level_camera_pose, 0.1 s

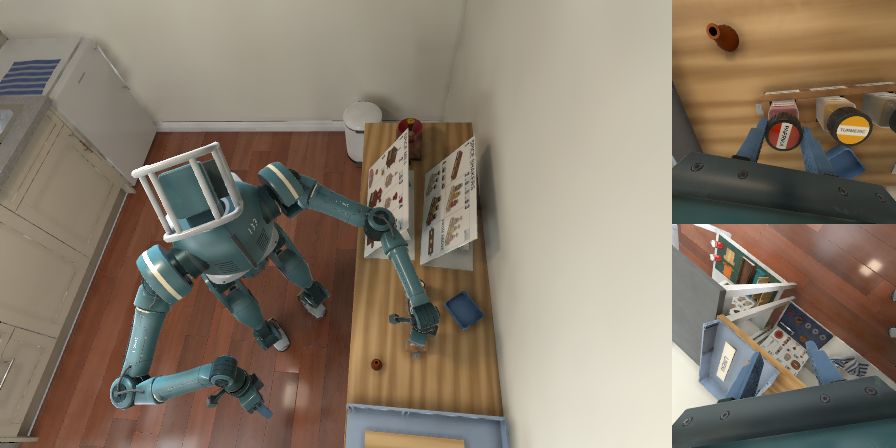R -330 1200 72, 28 90 -33, -60 44 67, 60. L 143 1266 280, 0 100 -1, 39 1 92, 45. Base. Camera 2192, -9 87 48, 100 10 0
R417800268528590467440544567060 L536817320500600499539501592045 B500500500

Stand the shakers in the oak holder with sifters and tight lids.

R418800268 L536817320500600498558502582041
